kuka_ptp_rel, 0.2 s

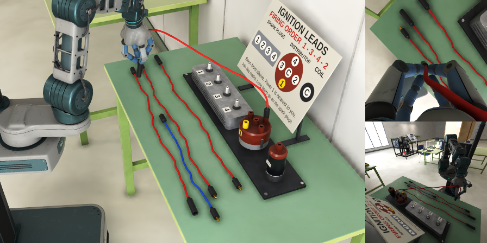R joints 2 -57 10 107 -3 53 127, 441 328 161, 7 16 -98, 37 -92 -12, 15, tips 0 -17 157, 17 0 157, 0 17 157, -17 0 157. Torso joints 533. Base. Camera 477 -1246 1204, 6 75 -65, 100 -8 0

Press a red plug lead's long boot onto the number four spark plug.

PTP_REL {A1 -0.19, A2 0.28, A3 0.98, A4 -0.26, A5 0.26, A6 -1.95, A7 0.19}
GRIP(14.4)
SET_thumb({thumb_x 0.0, thumb_y 1.0, thumb_z 0.4})
